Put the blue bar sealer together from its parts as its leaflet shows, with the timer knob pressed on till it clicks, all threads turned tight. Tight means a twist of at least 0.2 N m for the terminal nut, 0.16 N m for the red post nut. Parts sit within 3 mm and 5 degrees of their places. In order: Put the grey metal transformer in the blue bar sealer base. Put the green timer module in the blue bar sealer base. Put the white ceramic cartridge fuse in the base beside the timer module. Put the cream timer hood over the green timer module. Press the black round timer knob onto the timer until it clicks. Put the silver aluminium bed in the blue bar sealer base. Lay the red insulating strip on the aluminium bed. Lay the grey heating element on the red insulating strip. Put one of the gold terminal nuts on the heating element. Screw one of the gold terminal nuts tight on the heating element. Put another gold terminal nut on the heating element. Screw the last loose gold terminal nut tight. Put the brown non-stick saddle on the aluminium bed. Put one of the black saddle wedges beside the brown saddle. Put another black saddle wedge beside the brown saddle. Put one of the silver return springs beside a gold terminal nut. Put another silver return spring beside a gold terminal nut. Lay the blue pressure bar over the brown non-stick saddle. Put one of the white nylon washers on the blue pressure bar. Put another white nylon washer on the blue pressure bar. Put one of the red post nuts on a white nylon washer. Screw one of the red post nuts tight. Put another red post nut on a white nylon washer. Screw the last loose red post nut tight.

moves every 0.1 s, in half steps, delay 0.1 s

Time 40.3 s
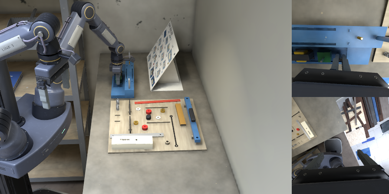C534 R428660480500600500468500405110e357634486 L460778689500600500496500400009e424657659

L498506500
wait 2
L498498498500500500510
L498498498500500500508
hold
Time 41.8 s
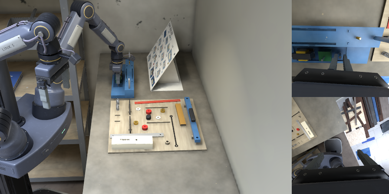C534 R428660480500600500468500405110e357634486 L460774689500600500496500400017e423654657

L506464387
L507480373500498500500
L506488367
L508488363500498500540
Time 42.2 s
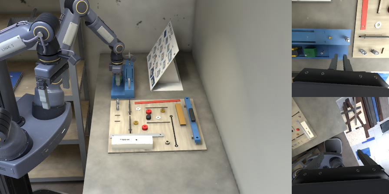C534 R428660480500600500468500405110e357634486 L462767667500600500496500400017e419645647

L508488363500498500540e498486470
L506488363498498500540
L506488369498498500540
L508488365498498500540
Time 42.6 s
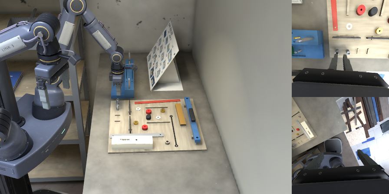C534 R428660480500600500468500405110e357634486 L464764638500600501497501400017e419642640

L506490367500498500540
L506490367500498500540
L506488365498498500534
L508488367498496500500
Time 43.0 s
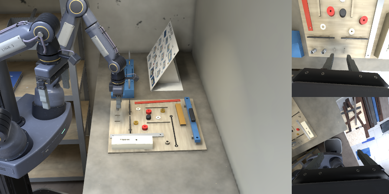C534 R428660480500600500468500405110e357634486 L466762610500600501498501400048e424641631

L508488367
L508488367
L507490373
L505494379498498500500
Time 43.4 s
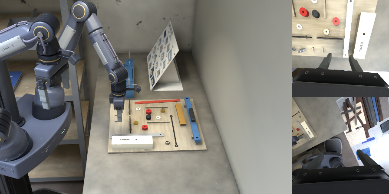C534 R428660480500600500468500405110e357634486 L469760582500600501500501400057e432643619

L502508418
L501522454
L501518484
L500506496
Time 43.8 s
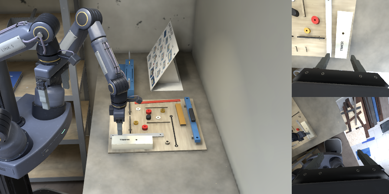C534 R428660480500600500468500405110e357634486 L470761563500600500501500400068e438646607

hold
hold
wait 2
L498500504
hold
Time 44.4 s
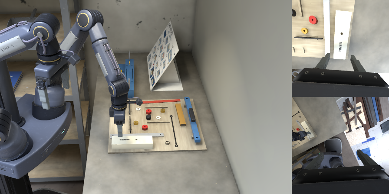C534 R428660480500600500468500405110e357634486 L470762562500600500501500400068e439647606

hold
hold
L516516501
L532534502
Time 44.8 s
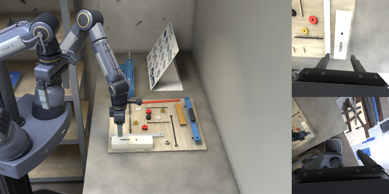C534 R428660480500600500468500405110e357634486 L471763562500600500501500400068e439647607

L538546501
L536548501
L522542500e533534490
L510538501
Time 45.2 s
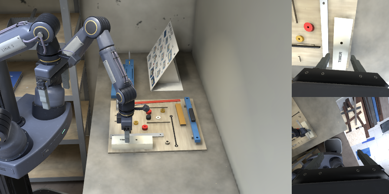C534 R428660480500600500468500405110e357634486 L479773563499600500501500400068e446653603

L502532500
L498526502
L498516500
hold
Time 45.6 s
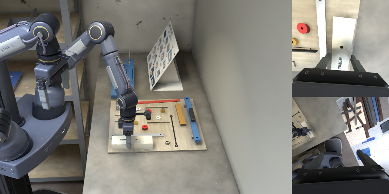C534 R428660480500600500468500405110e357634486 L479779563500600500501500400068e451658601

hold
L498498500500500500479
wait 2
L498500502
hold
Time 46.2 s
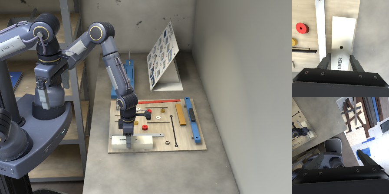C534 R428660480500600500468500405110e357634486 L479779562500600500501500400056e451659601

hold
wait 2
L496478506
L493458515500502500500
L483450545500512498500
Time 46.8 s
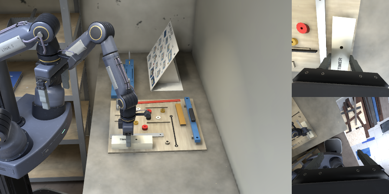C534 R428660480500600500468500405110e357634486 L479778563500600500501500400056e450658602

L472456582500522500500
L466462605500528500500
L466466611500532500500
L466470607500532500500
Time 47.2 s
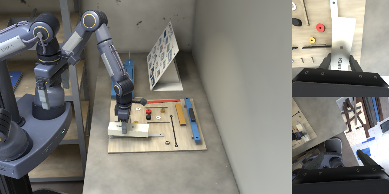C534 R428660480500600500468500405110e357634486 L474769578500600500487500401056e441649615

L467476597500528500500
L475490572502518500500
L483502547502510502500
L492504523
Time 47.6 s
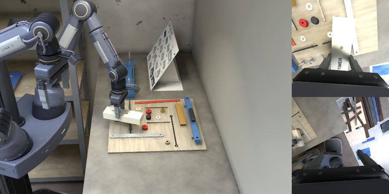C534 R428660480500600500468500405110e357634486 L467764598501600499468500405056e430644629

hold
hold
hold
hold
hold
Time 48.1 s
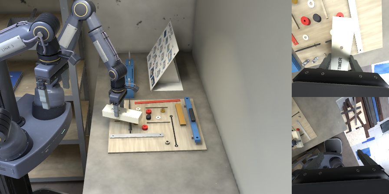C534 R428660480500600500468500405110e357634486 L467765600499600500466500406056e430644630

B501502497
B502504493
B502505491
B501504493
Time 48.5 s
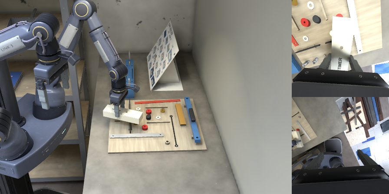C534 R428660480500600500467500406110e357634486 L468765600500600500465500406056e431644630

hold
L498498500500500498500 B501501499
B501501498
B501501497
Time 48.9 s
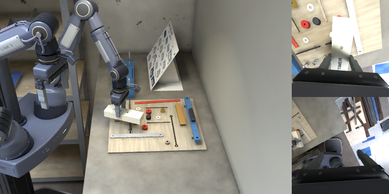C534 R427660480500600500466500406110e357634487 L469765599500600500464500407056e432644630

B500502497
B501503496
B501503495
B501503495
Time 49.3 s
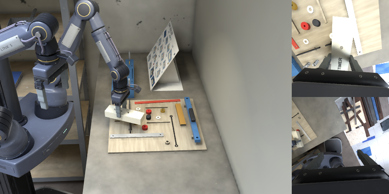C534 R427660480500600500465500406110e356634488 L470765599500600500463500407056e434644629

B501504494
B502504493
B502504493
B502504493
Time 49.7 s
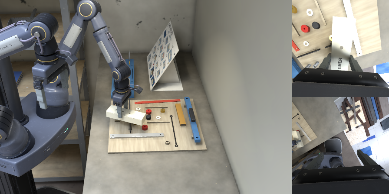C534 R427660480500600500463500407110e356634489 L472765598500600500462500408056e436644629

B502505492
B502505491
B502505491
B502505492
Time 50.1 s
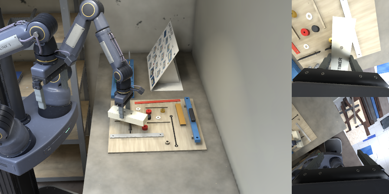C534 R426660480500600500461500408110e356634491 L474765597500600500459500409056e439644629

B502505492
B502505491
B502505491
B502505492
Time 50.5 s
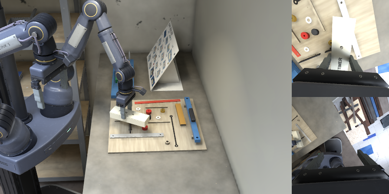C534 R425660480500600500458500409110e355634493 L476765596500600500457500410056e442644629

B502505493
B502504493
B502504493
B501504494
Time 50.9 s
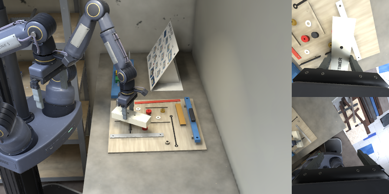C534 R425660480500600500456500410110e355634494 L478765595500600500455500411056e445644628

B501503495
B501502496
B501502496
B501502496
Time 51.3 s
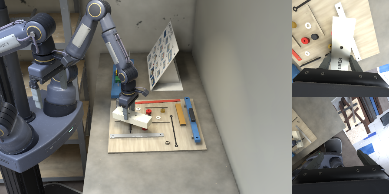C534 R424660480500600500455500411110e355634495 L479765594500600500454500411056e447644628

hold
B500501499
hold
hold
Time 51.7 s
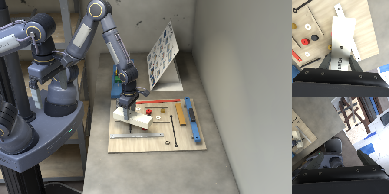C534 R424660480500600500454500411110e355634496 L480765593500600500453500412056e447644628

hold
hold
L495478510
L490458527500502500500
L479460564500510500500
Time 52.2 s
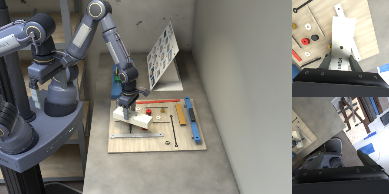C534 R424660480500600500454500411110e355634496 L480764594500600500453500412056e446643629

L469476597500518500500
L463490617500526500500
L461498623500534500500
L461502625500536500500
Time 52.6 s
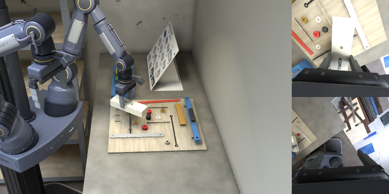C534 R424660480500600500454500411110e355634496 L474758612500600500443500418056e431638637

L461502623502536500500
L463502625502536500500
L463502623502536500500
L463502625502538500500
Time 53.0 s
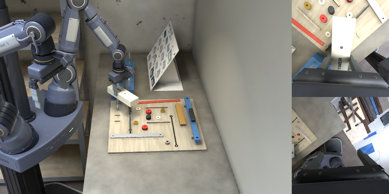C534 R424660480500600500454500411110e355634496 L466759638500600499424500436056e421636640

L463502629502538500500
L467502627500538500500
L471502624500538500500
L477502626502538500500
